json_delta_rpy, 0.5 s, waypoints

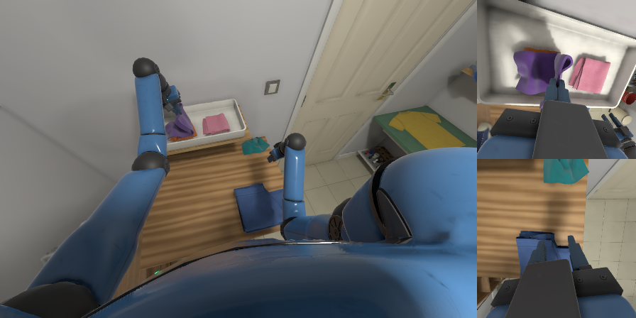R 491 -313 1064, 34 6 -94, 17 -98 0, 45. L 735 101 1256, 22 -17 -96, -1 -98 17, 5. Base. Camera 98 -18 1749, 53 -14 -84, -26 -97 0

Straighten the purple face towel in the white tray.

{"right": {"position": {"x": -0.1, "y": 0.0, "z": 0.0}}, "left": {"position": {"x": 1.3, "y": -105.9, "z": -9.8}, "rotation": {"roll": 34.1, "pitch": -3.9, "yaw": 3.5}, "grip": 0.02}, "base": {"forward": -0.1, "left": 0.2, "turn_left": 0.0}}
